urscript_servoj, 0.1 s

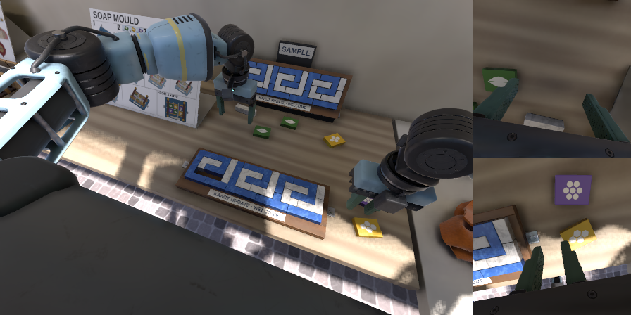R joints 117 43 -97 119 89 -85 -104, 422 -166 933, 0 0 -100, 1 -100 0, 25. L joints 115 28 -97 70 -87 84 -143, 613 199 925, 0 0 -100, 8 100 0, 90. Torso joints 430. Base. Head 21 53. Camera 171 26 1331, 56 21 -80, 36 -93 0
servoj([2.0350, 0.7446, -1.6935, 2.0833, 1.5485, -1.4772, -1.8166]) # right
rq_move(196) # right
servoj([2.0041, 0.4874, -1.6940, 1.2233, -1.5184, 1.4599, -2.4926]) # left
rq_move(46) # left
set_torso([0.430])
set_base([0.000, 0.000, 0.0000])
set_head([0.3655, 0.9258])

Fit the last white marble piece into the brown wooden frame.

servoj([1.9979, 0.4566, -1.6906, 1.1491, -1.5227, 1.4578, -2.5961]) # left
